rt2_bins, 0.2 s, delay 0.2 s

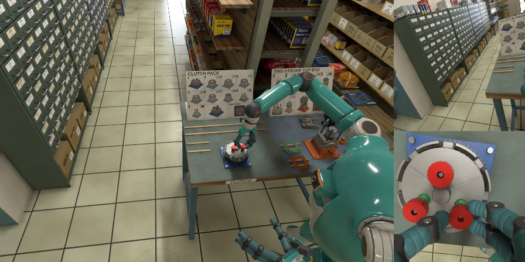R 488 -189 110, 1 0 -100, -79 -62 -1, 18, tips 0 -18 146, 12 17 147, -12 17 147. L 360 335 337, 81 -58 -7, -56 -75 -36, 126, tips 0 75 145, 12 -74 147, -12 -74 147. Base. Camera 445 679 1011, 23 -68 -70, -93 -36 4

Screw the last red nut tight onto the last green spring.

0 128 128 128 128 128 46 225 128 128 128 128 128 128 128 128 128 128 128 128 128 128 128 0 128 128 128 128 128 128 128 128 128 128 128 128
